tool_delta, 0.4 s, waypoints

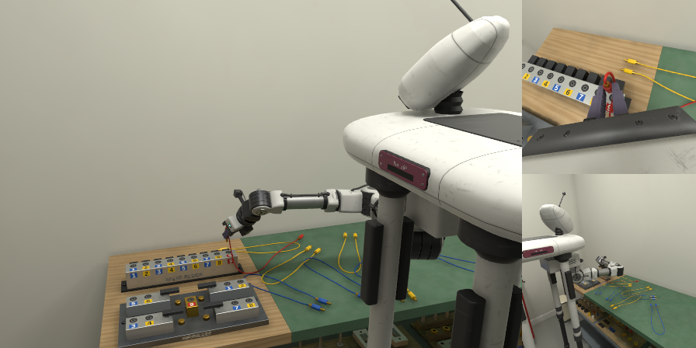R -125 632 1399, -50 69 52, 70 -2 71, 13. Base. Camera 774, -1 29 96, 100 2 0

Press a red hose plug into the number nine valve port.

R493500509501500500487 B500500500
